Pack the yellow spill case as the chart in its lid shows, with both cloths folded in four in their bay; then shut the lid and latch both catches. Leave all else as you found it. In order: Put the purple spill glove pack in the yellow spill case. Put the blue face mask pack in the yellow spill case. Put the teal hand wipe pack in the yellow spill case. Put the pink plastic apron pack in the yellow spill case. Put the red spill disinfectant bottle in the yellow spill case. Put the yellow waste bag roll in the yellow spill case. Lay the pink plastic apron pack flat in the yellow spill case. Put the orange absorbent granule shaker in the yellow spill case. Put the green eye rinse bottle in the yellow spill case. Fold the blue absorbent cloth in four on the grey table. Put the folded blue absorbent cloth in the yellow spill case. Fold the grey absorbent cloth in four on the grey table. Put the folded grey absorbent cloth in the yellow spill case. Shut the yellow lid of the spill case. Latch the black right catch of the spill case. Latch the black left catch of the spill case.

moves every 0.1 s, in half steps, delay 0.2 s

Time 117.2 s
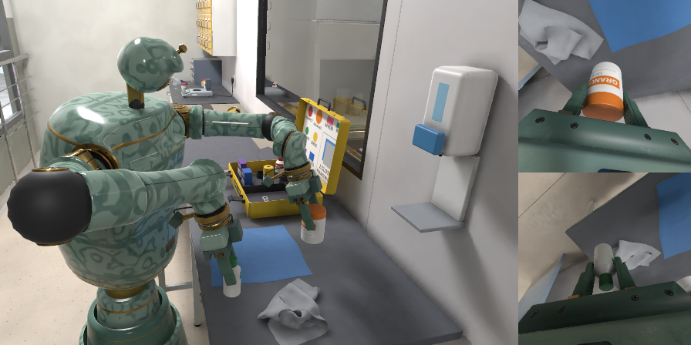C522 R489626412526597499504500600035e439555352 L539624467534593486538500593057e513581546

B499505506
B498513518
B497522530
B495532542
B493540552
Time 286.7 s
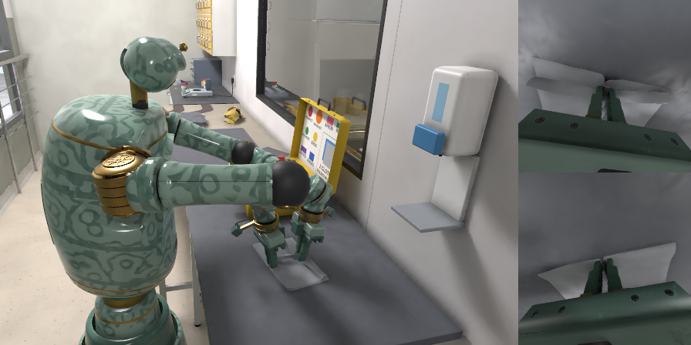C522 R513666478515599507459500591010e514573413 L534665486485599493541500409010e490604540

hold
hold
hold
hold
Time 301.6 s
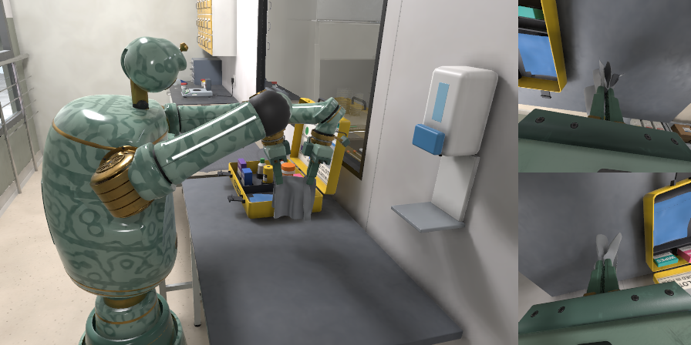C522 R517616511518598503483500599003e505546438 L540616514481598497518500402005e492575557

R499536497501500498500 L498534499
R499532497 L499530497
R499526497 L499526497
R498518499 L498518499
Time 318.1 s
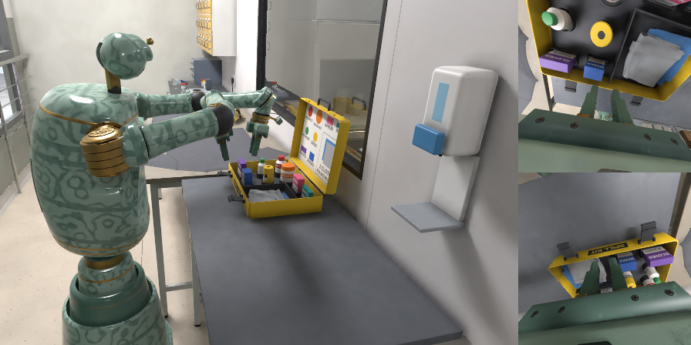C522 R470626585518598505475500597020e472568511 L496623600483598494529500404025e439581630

R511482422499510502500 L508466501501486498500
R511482422499510502500e530494433 L508464501501486498500
R512484425499510502500 L508466501501486498500
R513484423499512502496 L510466502501484498500
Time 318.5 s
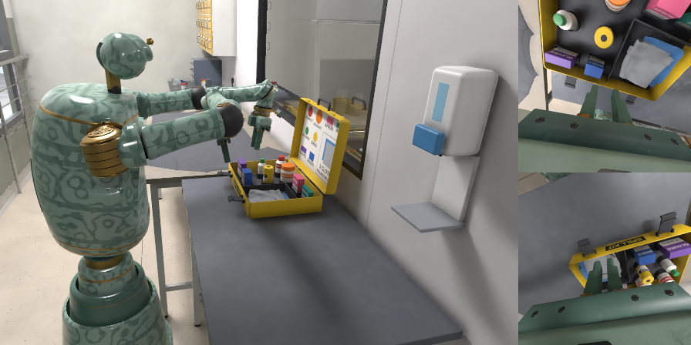C522 R473622570518598504481500598011e480565498 L498617601484599493538500407025e440576629

R511482422499512502500 L513466501502484496500
R510482424497510501495 L513466499500484494500
R511486427497512501500 L514468502502480490500
R511490428499514502500 L516468503503478488500
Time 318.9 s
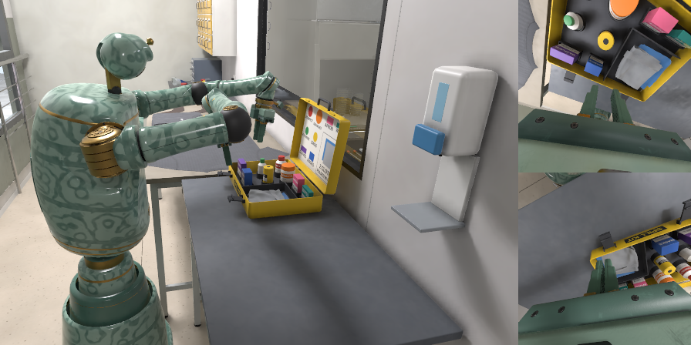C522 R476619554518598503489499599003e485563482 L500609601487599492548499412025e441571628

R508496434499514502500 L519468501502476486500
R507500436497514501500e504508445 L521468502503474484500
R508502438498516499500e501508446 L521468502503474482500
R508502440500516500500 L521468502501474481500
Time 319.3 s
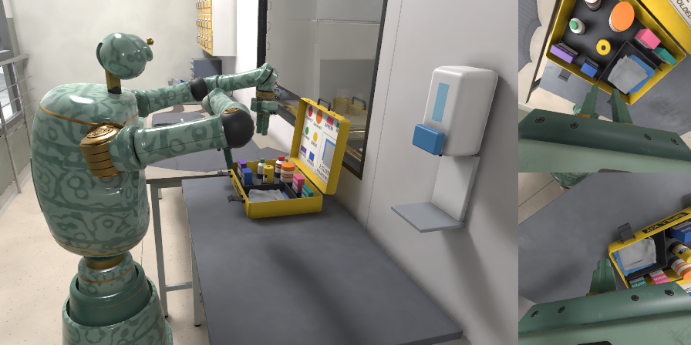C522 R478617539517598501498499600000e487562468 L504603601497600492561496421025e440568628

R506502440500516500500 L523468503501474481500
R506504440497516501500 L523468503501472481500
R508504440497516501500 L523468503504472480500
R508502440500516500500 L522468505504472480500
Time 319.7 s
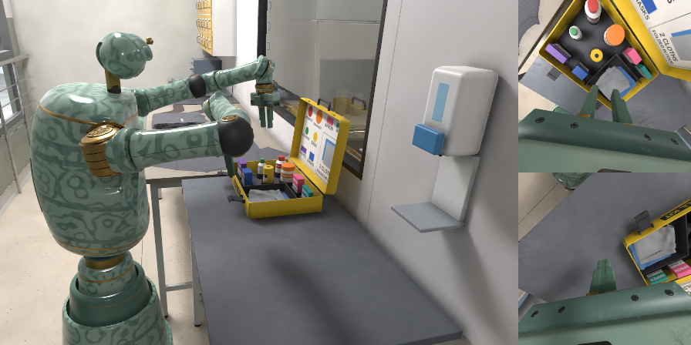C522 R480618526518598499510499599000e486563455 L509596602511599495575488435025e439565629

R508502440500516500500 L523466503501472481500
R507502442500516500500 L523466503501474481500
R507502447500516500500 L524468506504474480500
R506502450498514499500 L524470506502474479500
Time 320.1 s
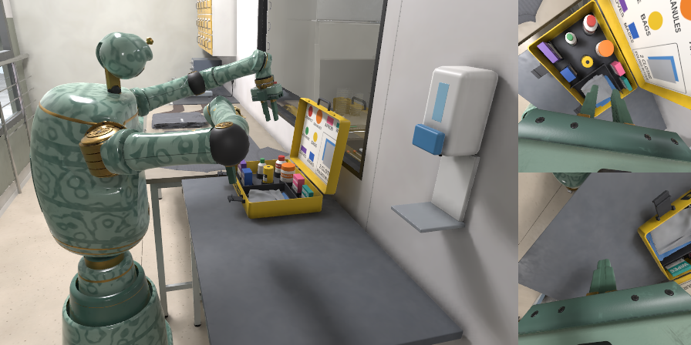C522 R482618513517598497522499598000e484564443 L514589603526597500585477452025e438562629

R504500460498510499500 L526470505500476478500
R503500473500508500500 L530470506499478478500
R502500486 L536474507497478477500
R500500494 L541476506494480474500
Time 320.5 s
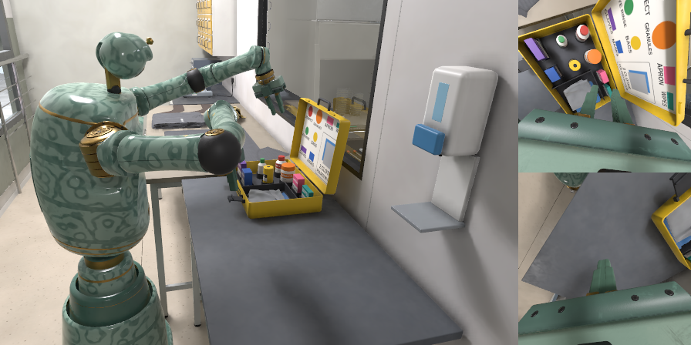C522 R484619502517598495532499595000e480565433 L520583604539592508588465469025e438559629

L544478508495482472500
L546478509493484471500
L547476507493484471500
L547476507493484471500
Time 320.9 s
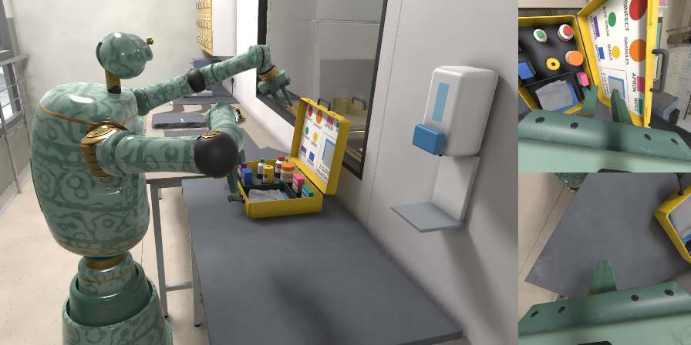C522 R484619500517598495533499594000e479565431 L529577606554583512584448484025e439560627

L546478509493484471500
L544478508493484471500
L546476509493484469500
L544476508493484471500
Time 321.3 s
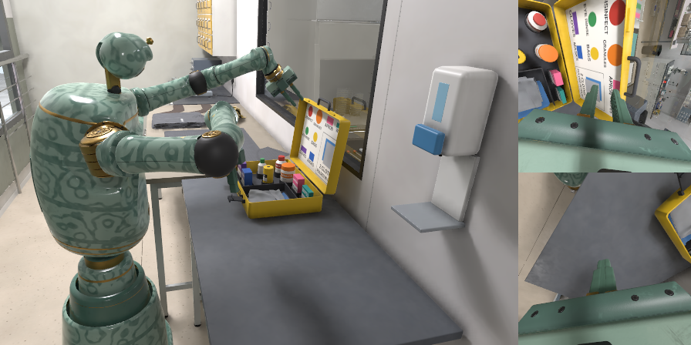C522 R484619500517598495533499594000e479565431 L539572607569571515572431497025e440562626

L538480507494486474500
L534482506495488476500
L524488506496492483500
L512492503498496490500
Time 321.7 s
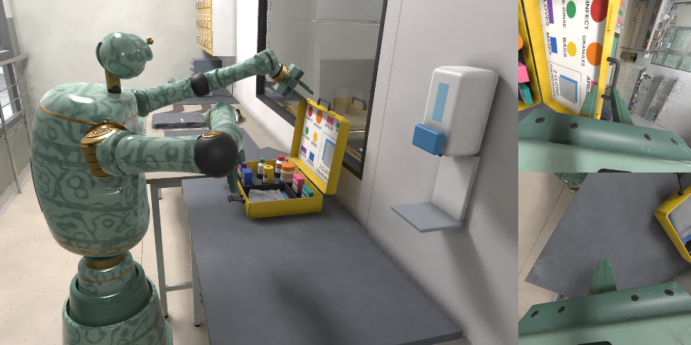C522 R484619500517598495533499594000e479565431 L549568609580557520556418509025e442563623

L504494500
hold
hold
hold
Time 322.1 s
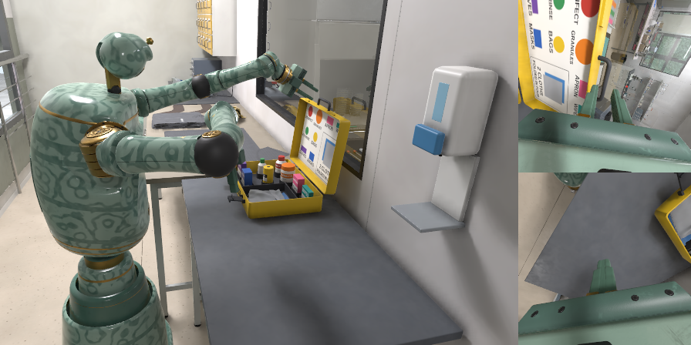C522 R484619500517598495533500594000e479565431 L553566610583550523549414513025e444564622

hold
hold
L497500501
L497500503
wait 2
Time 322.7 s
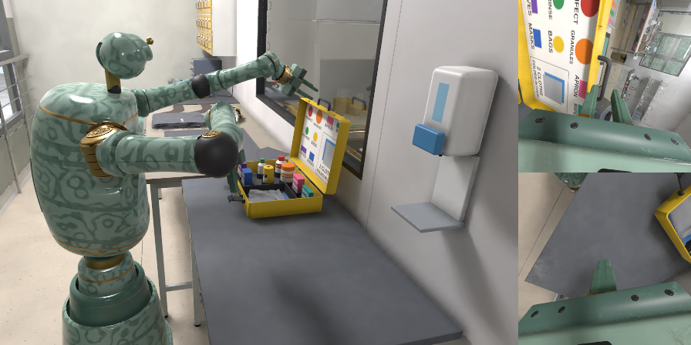C522 R484619500517598495533499594000e479565431 L552566610583550523548414513025e444564622

hold
L501500498
L504500500
L510504502
L514508504
